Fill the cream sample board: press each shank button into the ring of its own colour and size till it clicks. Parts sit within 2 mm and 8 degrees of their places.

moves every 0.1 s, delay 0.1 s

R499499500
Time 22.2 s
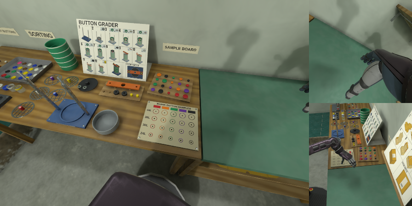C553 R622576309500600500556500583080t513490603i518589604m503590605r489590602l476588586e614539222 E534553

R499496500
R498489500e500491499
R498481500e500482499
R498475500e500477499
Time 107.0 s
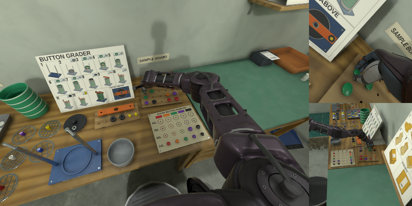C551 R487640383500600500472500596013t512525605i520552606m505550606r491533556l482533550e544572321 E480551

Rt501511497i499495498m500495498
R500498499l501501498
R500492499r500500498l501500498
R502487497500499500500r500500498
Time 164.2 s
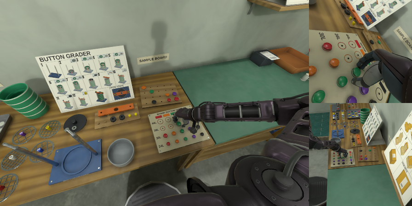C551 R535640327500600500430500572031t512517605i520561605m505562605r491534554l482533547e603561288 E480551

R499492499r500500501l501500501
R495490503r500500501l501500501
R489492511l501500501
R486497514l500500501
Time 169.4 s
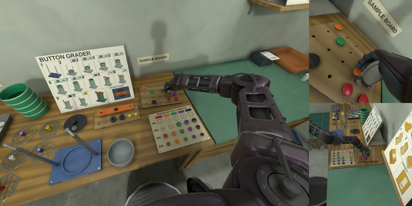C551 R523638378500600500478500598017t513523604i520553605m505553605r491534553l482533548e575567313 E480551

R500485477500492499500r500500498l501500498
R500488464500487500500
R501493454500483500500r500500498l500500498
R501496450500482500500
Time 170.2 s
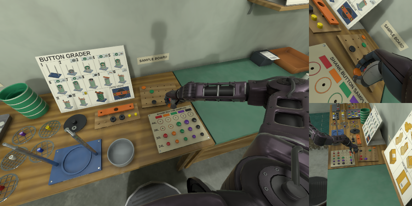C551 R524633349500600501444500583017t513523604i520553605m505553605r492534550l482533545e591562302 E480551

R500503450500481500500
R500507450499482500500
R500510458499484500500r500501499
R500511470499489500500
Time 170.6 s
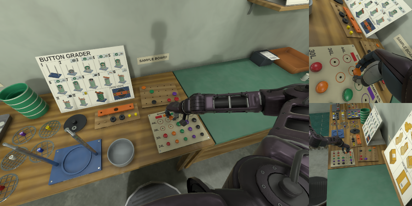C551 R524634330500600500425500567017t512523604i520553605m505553605r492535549l482534544e598561295 E480551

R500509484500494500500
R499505493
hold
hold
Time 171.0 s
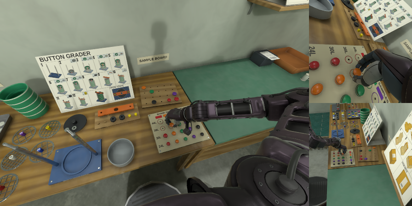C551 R524637324500600500420500561017t512523604i520553605m505553605r492535548l482534544e600562293 E480551

hold
hold
hold
R499500501
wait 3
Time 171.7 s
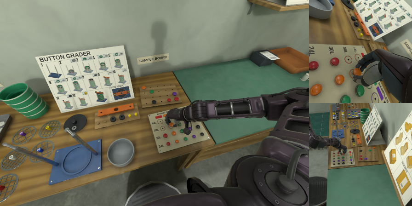C551 R524637325500600500421500561017t512523604i520553605m505553605r492535548l482534544e599562293 E480551

R499501499
R499503499
R499504499
R499505499
R499505499
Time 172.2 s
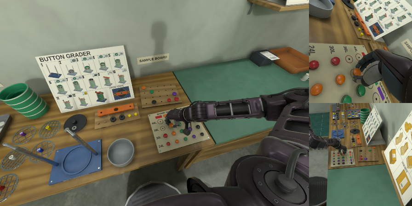C551 R524639324500600500420500561017t512523604i520553605m505553605r492535548l482534544e599563293 E480551

R499505499
R499503500
hold
hold
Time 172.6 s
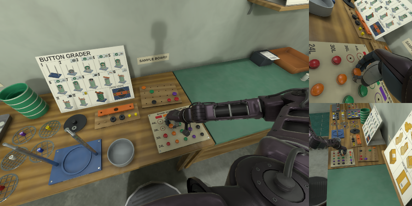C551 R524640324500600500421500561017t512523604i520553605m505553605r492535548l482534544e599564294 E480551

hold
Rt500504499i500498500m500498500
Rt500501500i500499500m500499500
Rt500498500i500502500m500502500
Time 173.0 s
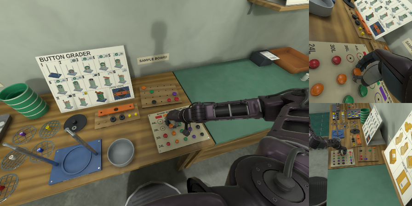C551 R524640324500600500421500561017t512523604i520554605m505553605r492535548l482534544e599564294 E480551

Rt500496500i500504500m500504500
Rt500494500i500507500m500508500r500500501l500500501
Ri500506500m500507500l500500503
Rt500497500m500504500r500499505l500499502
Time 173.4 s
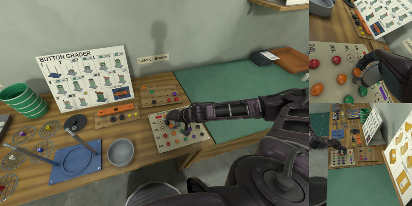C551 R524640324500600500421500561029t512518605i520560605m505560605r492535549l482534545e599564294 E480551

Rl501498503
Rt501500500r500500503l501498503
Rr500500502
R499497499r500499502
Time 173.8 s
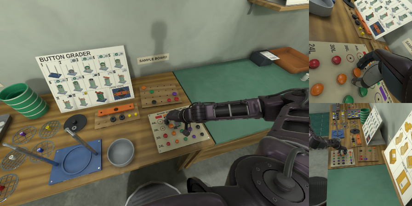C551 R524640324500600500421500561031t512517605i520561605m505561605r492535553l482532548e599564294 E480551

R499492499r500499502l500500501
R495490503
R488492510r500500501
R485497513l500501501
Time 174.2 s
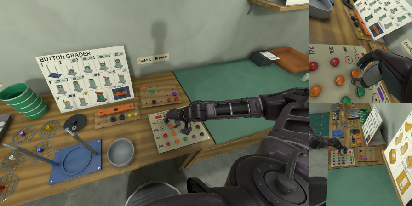C551 R523638325500600500421500561031t513517605i520561605m505561605r492534555l482532549e599563294 E480551

R489502509
R495508505
R499514503
R501515502
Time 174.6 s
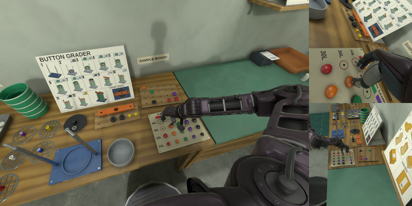C551 R519638329500600500421500561032t513516605i520561605m505561605r492534555l482533550e596564297 E480551

R502515501t499503500
R502508501
R501496500t499504501e503495498
R500490499
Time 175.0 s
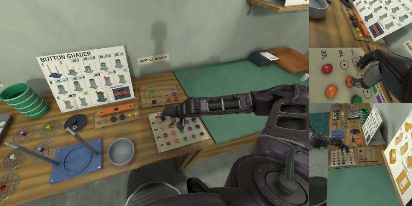C551 R520638329501600499420501561031t513517604i520561605m505561605r492534555l482533550e595564298 E480551

R499489499
Rt500499500
hold
hold
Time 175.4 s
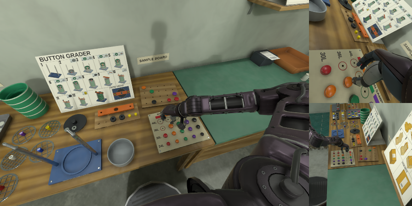C551 R519636329500600500421500561030t512518605i520561605m505561605r492534555l482533550e596562297 E480551

R501498510500506500500
R502495522500512500500
R504494537500517500500
R505494546500519500500
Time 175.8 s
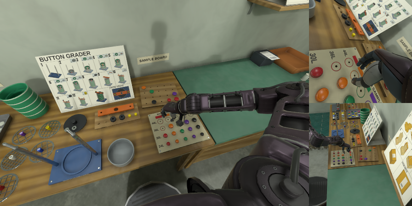C551 R520634336500600500429500570031t512517605i520561605m505561605r492534555l482533550e594562299 E480551

R507496551500521500500
R506498552500521500500
R506501553501521500500e479503518
R506504550501520499500e478503518
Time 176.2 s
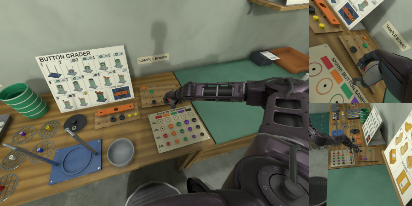C551 R523634354500600499448500586031t512517605i520561605m505561605r492534555l482533550e590563303 E480551

R505507537501516499500
R503508523501511500500
R501506509501505500500
hold
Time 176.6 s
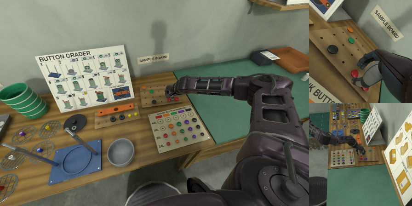C551 R525636367500600500466500594031t512517605i520561605m505561605r492534555l482533550e583564308 E480551

hold
R499499499
hold
R499503499t500506500i500495500m500495500
R500511499
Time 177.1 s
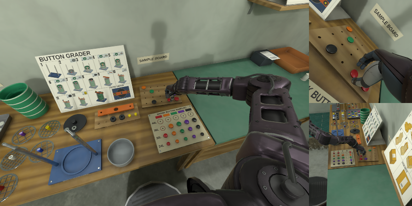C551 R525636368500600500466500594031t512517605i520561605m505561605r492534555l482533550e583565309 E480551

R500513499t500506500i500495500m500495500
R500508499t500505500i500494500m500495500
Rt500505500i500495500m500495500
Rt501503500i500494500m500495500
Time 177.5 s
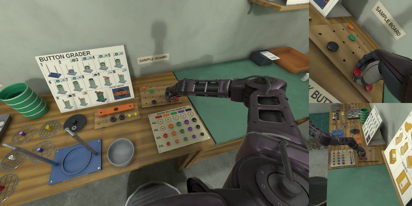C551 R525640368500600500466500594020t512523605i520556605m505555605r492534555l482533550e582567309 E480551

Rt501504499i499498499m500498499
Rt501508497i499496498m500497498r500500498l500500499
Rt501509497l500500498
R500501499t502510498i499495499m500496499r500500497l501500498
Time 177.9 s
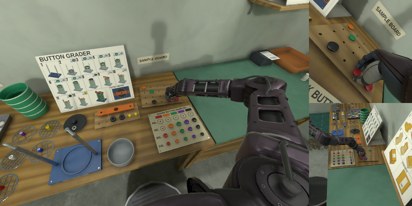C551 R525640368500600500466500594017t512523605i520554605m505553605r492534555l482533550e582567309 E480551

R500495499i499496499l501500498
R499490498r500500498l501500498
R497485493500495500500
R495484484500490500500t500509498i499495499r500500498l500500498
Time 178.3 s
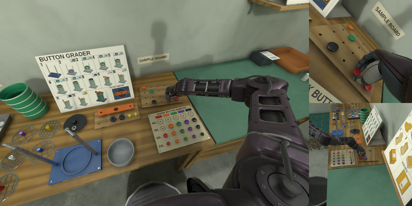C551 R525638367500600500466500594017t513524605i520554605m505553606r492534552l483533547e583565308 E480551

R492486470500484500500
R490490457500481500500
R488495450500480500500r500501498l500501499
R486498447500480500500e515494488
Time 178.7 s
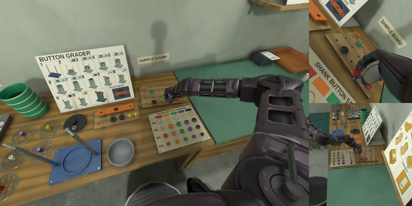C551 R522633357500600500450500586017t512524605i520554606m505554606r492534551l482533546e588563305 E480551

R486500447499479500500
R486500448499479500500
R487505448499479500500i500495499m500496498r499501499l500501499
R487509450500480500500
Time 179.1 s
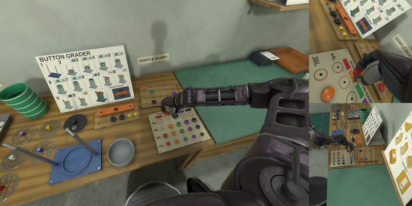C551 R517633337500600500428500569017t512524605i520554606m505554606r492534549l482534545e592562301 E480551

R490511463500483500500
R493510477500487500500
R497507489499493500500
hold
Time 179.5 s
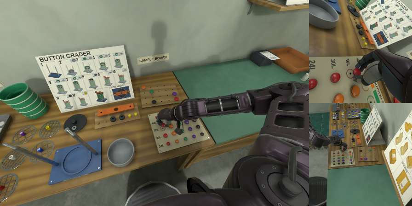C551 R513636322500600501414500551016t512524605i521553606m506553605r491535548l482535544e593564300 E480551

R499500499
hold
hold
R499501500
R499503500
